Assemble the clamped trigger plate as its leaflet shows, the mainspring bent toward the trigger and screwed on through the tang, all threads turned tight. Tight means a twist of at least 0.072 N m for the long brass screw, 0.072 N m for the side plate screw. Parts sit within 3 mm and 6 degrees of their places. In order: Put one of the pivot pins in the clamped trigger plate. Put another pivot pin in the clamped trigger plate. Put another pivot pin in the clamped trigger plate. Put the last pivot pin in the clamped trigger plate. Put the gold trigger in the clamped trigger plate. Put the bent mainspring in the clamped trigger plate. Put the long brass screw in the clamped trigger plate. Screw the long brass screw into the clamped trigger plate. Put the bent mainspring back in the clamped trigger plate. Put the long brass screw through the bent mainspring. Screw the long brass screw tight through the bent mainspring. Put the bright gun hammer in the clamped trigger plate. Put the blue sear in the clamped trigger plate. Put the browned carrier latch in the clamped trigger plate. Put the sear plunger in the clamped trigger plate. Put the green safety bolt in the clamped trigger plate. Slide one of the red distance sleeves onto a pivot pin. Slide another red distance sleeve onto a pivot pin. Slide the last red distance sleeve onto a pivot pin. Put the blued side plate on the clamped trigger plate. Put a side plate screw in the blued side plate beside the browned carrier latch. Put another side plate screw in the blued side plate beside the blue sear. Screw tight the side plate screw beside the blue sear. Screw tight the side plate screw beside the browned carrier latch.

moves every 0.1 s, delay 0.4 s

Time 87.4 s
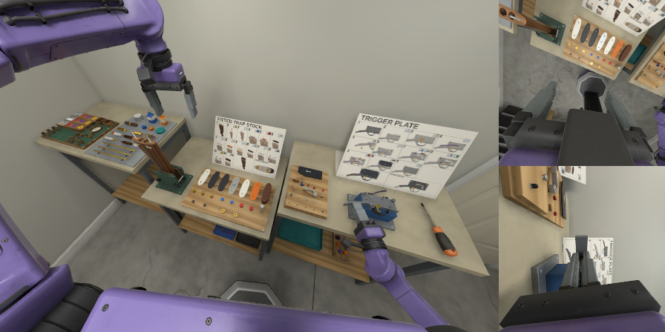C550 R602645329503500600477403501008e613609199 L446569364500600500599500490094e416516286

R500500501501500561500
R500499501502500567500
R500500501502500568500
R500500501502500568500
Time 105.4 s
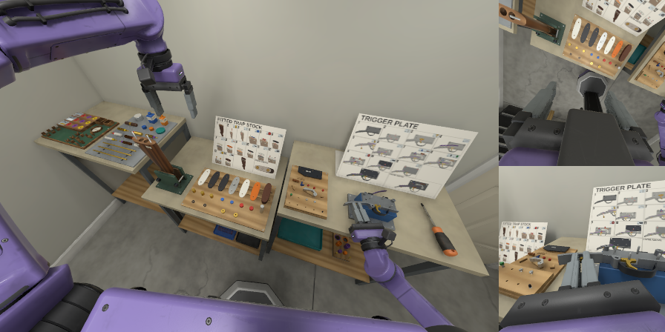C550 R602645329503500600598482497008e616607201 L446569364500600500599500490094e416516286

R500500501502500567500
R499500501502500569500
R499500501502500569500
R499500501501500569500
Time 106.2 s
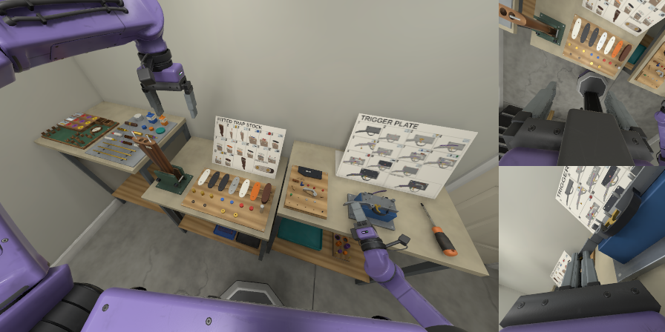C550 R602645329503500600539592499008e616607201 L446569364500600500599500490094e415516286

hold
hold
R500499501
hold
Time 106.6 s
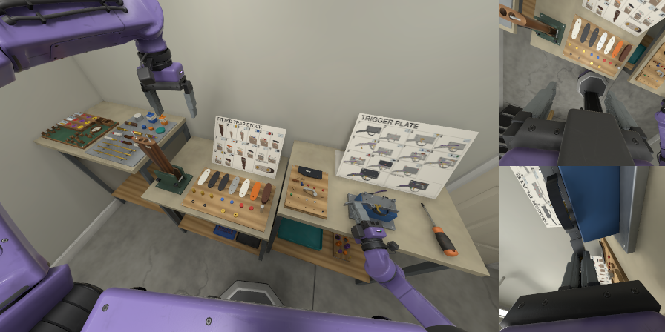C550 R602645329503500600476597501008e616606201 L446569364500600500599500490094e416516286

hold
R500499501501500500510
R500500501501500500506
hold
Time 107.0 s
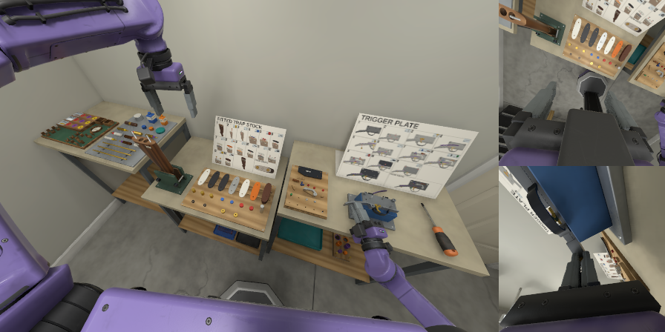C550 R602645329503500600469595501008e617606201 L446569364500600500599500490094e416516286

hold
R500500501499500496500
R500500501499500476500e501499501
R500500501499500455500
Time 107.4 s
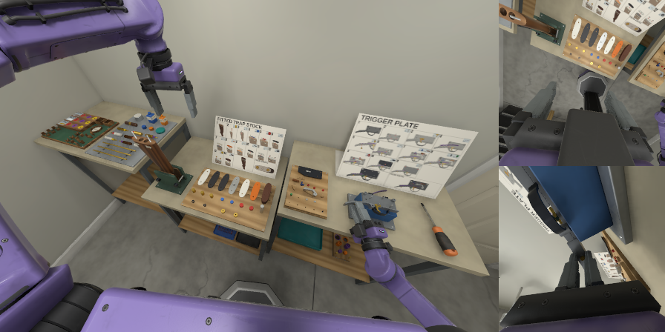C550 R602645329503499600469595501014e617606201 L446569364500600500599500490094e416516286

R500500501499500439500
R500500501499501433500e500501500
R501500501499501432500
R500500501498500432500
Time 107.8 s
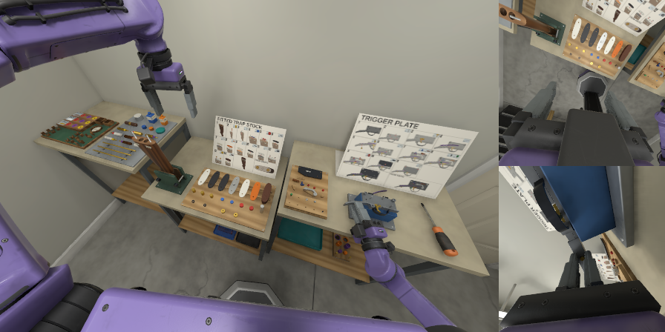C550 R602645329502500600491600500014e617606201 L446569364500600500599500490094e416516286

R500501501498500432500
R499501501498500432500
R500501501498500432500e498502500
R500500501498500432500
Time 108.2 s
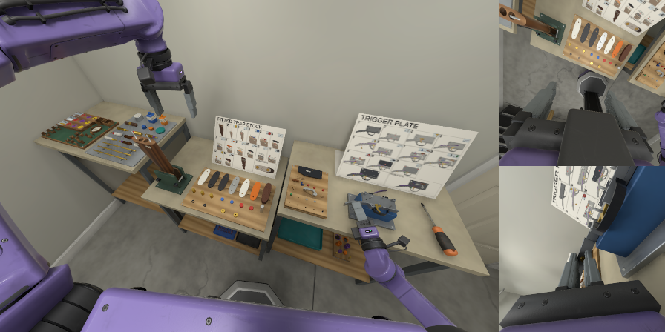C550 R602644329503500600573568498014e617606201 L446568364500600500599500490094e416516286

R500500502499500432500
R500500501499500432500e499502501
R500501501499500431500
R500501502498501431500
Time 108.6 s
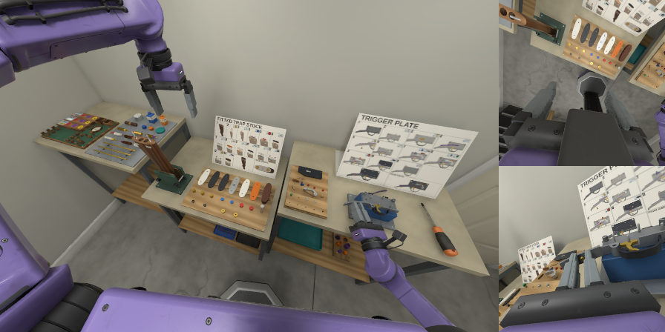C550 R602644329503500600600492497014e616606200 L446569364500600500599500490094e416516286

R500501502498501432500e498502499
R501501502498501432500
R501501502498500432500
R501501501498500435486
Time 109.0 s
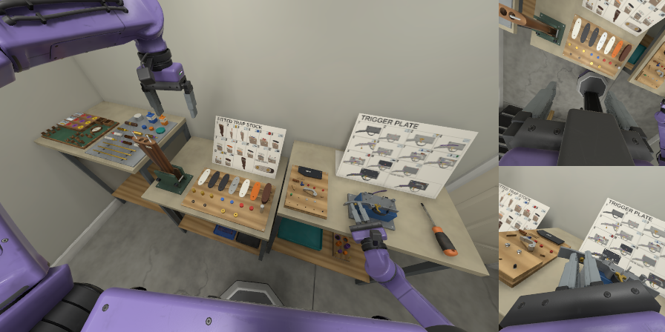C550 R602644329503499600570428498014e616607200 L446569364500600500599500490094e416516286

R501500501499500455500
R500500501499500476500
hold
R500500501500500502500
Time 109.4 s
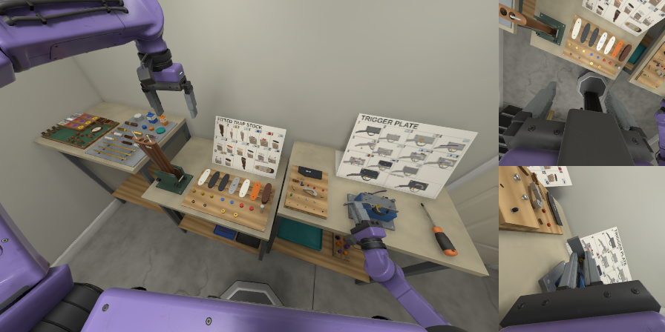C550 R602645329503500600496400500013e615608200 L446569364500600500599500490094e416516286

R500500501501500523500
R500500501501500545500
R500500501501500561500
R500500501502500567500
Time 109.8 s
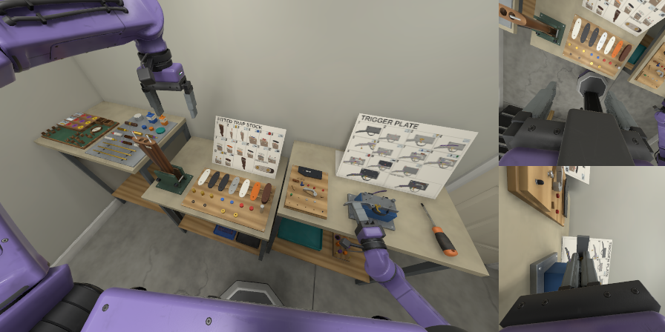C550 R602645329503500600476403501008e614608199 L446569364500600500599500490094e416516286

R500500501502500569500
R500500501502500569500
R500500501502500568500e504497503
R500500501502500568500
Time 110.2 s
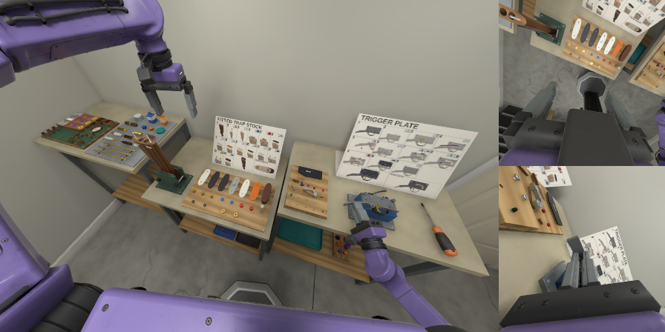C550 R602645329503500600536407499008e615608200 L446569364500600500599500490094e416516286

R500500501501500568500
R500500501501500568500
R500500501501500568500
R499500501502500568500
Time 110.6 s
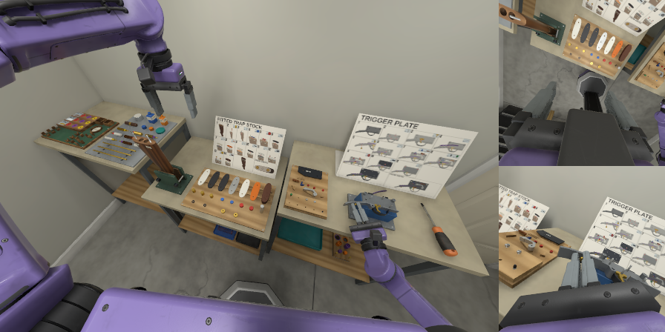C550 R602645329503500600596474497008e616607201 L446569364500600500599500490094e416516286

R499500501502500568500
R500500501502500568500e503498502
R500500501502500568500
R500500501501500568500
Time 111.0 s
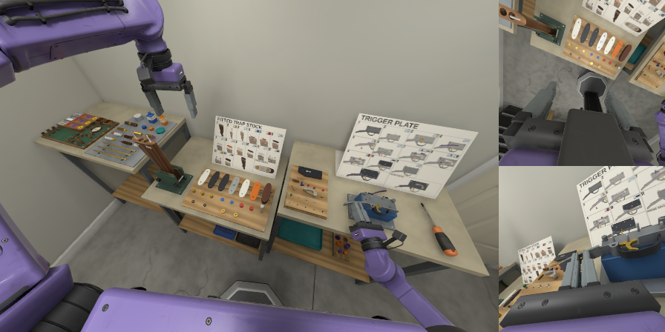C550 R602645329503500600590544497008e616607201 L446569364500600500599500490094e416516286

R500499501501500568500
R500499501501500565500
R500499501501500545500
R500500501501500523500
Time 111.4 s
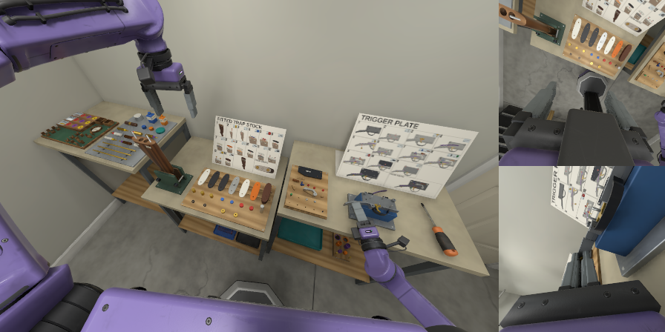C550 R602645329503500600519598499008e617606201 L446569364500600500599500490094e416516286

hold
hold
R500500501500500500500
hold
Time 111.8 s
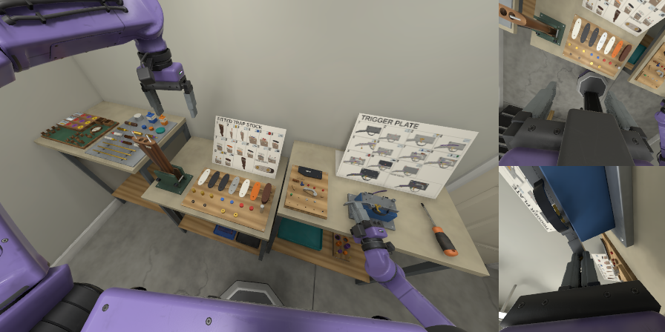C550 R602644329503500600471596501008e616606201 L446569364500600500599500490094e416516286

hold
R500500501500500500510
R500500501500500500506
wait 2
R500500501500500495500
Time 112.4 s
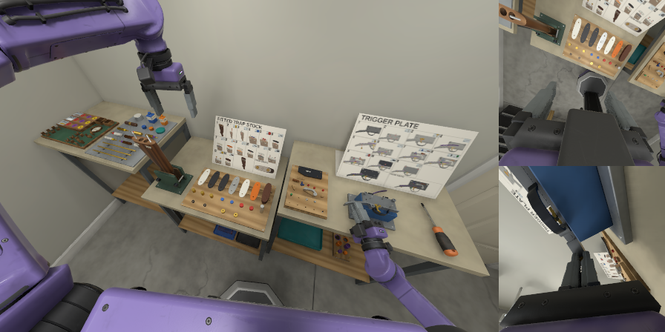C550 R602644329503500600469595501011e617606201 L446569364500600500599500490094e416516286

R500500501499500476500e501499502
R500500501499500455500
R500501501499500439500
R500501501499500433500e500501500
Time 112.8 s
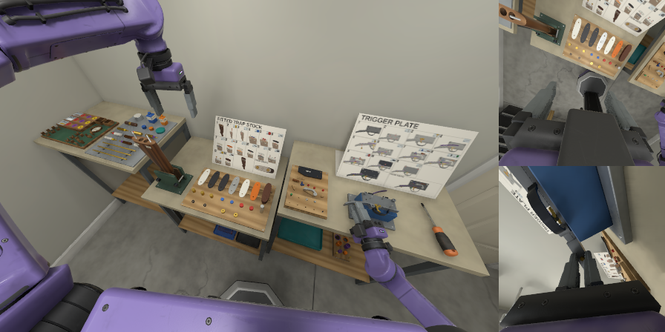C550 R602644329503500600472596501014e617606201 L446569364500600500599500490094e416516286

R500500501499501432500
R500500501498501432500
R500500501498501432500e500500500
R500500501498500432500
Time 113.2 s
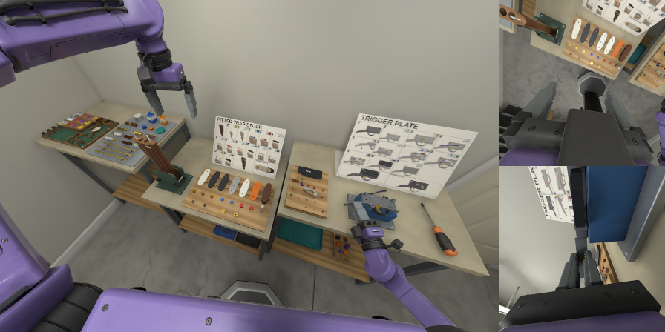C550 R602645329503500600541591499014e617606201 L446569364500600500599500490094e416516286

R500501502498500432500
R500501502498500432500
R500501501498500432500
R500500501499500432500
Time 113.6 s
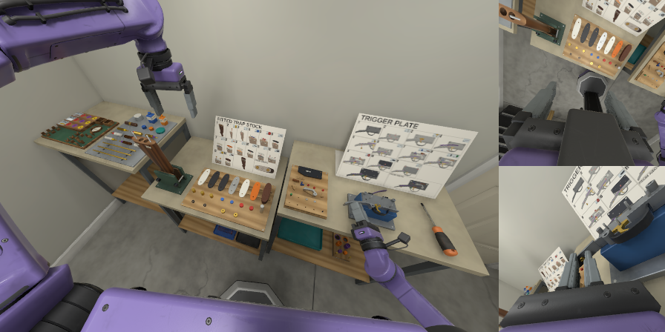C550 R602644329503500600594533497014e617606201 L446569364500600500599500490094e416516286

R500501501498500432500
R500501502498500432500
R501501502498500431500e499502500
R501501502498500431500
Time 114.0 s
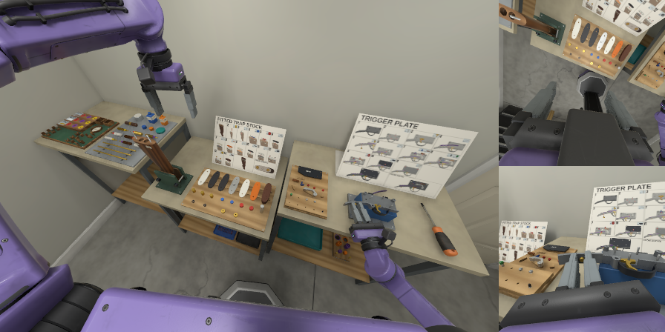C550 R602645329503500600588453497014e616607200 L446569364500600500599500490094e416516286

R501501502499500432500
R501500501499500436486e497503499
R501500501499501455500
R500500501499500476500
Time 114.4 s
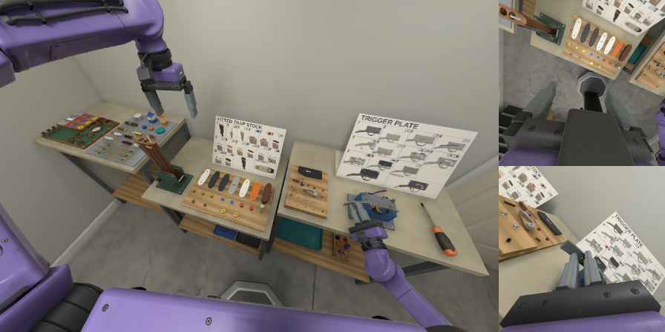C550 R602645329503500600525403499014e615607200 L446569364500600500599500490094e416516286

hold
R500500501500500502500
R500500501500500523500
R500500501501500545500e504497503
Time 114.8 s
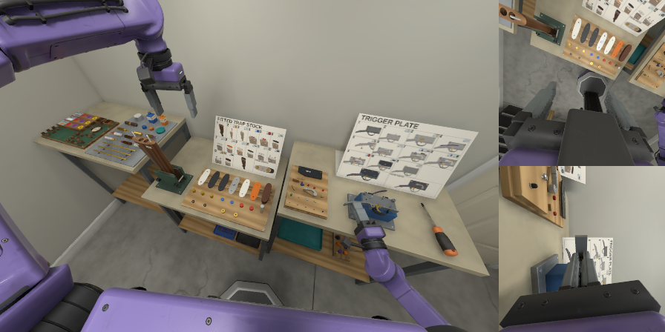C550 R602645329503500600476403501008e614609199 L446569364500600500599500490094e416516286

R500500501501500561500
R500500501502500567500
R500500501502500569500
R500500501502500569500
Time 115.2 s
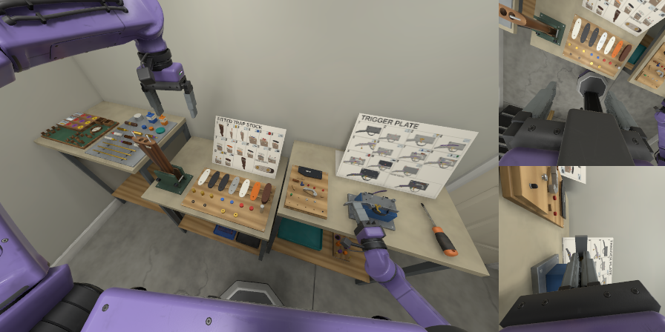C550 R602645329503500600507400500008e615608199 L446569364500600500599500490094e416516286

R500500501502500569500
R500500501501500569500e503497502
R500500501501500568500
R500499501501500568500
